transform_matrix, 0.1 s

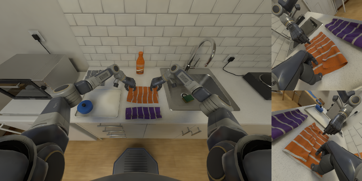R 588 -161 940, 4 0 -100, 0 100 0, 19, tips 15 23 125, 15 70 125, 6 44 74, -10 41 66, -22 39 59. L 590 40 939, 4 1 -100, 1 100 1, 18, tips 15 -24 124, 15 -70 125, 7 -43 74, -10 -41 66, -21 -39 60. Base. Head 0 52. Camera 111 -1 1540, 62 0 -79, 0 -100 0
right matrix: -0.999 0.004 0.039 0.588 0.004 1.000 0.004 -0.161 -0.039 0.004 -0.999 0.940; gripper: 0.019; thumb: 0.015 0.023 0.125; index: 0.015 0.070 0.125; middle: 0.006 0.044 0.074; ring: -0.010 0.041 0.066; little: -0.022 0.039 0.059
left matrix: -0.999 0.011 0.040 0.590 0.011 1.000 0.005 0.040 -0.040 0.006 -0.999 0.939; gripper: 0.018; thumb: 0.015 -0.024 0.124; index: 0.015 -0.070 0.125; middle: 0.007 -0.043 0.074; ring: -0.010 -0.041 0.066; little: -0.021 -0.039 0.060
base: 0.000 0.000 0.000
head: -0.001 0.900

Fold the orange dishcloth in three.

right matrix: -0.996 0.004 0.092 0.597 0.004 1.000 0.000 -0.165 -0.092 0.000 -0.996 0.949; gripper: 0.018; ring: -0.010 0.041 0.065
left matrix: -0.996 0.010 0.092 0.598 0.010 1.000 0.001 0.041 -0.091 0.002 -0.996 0.949
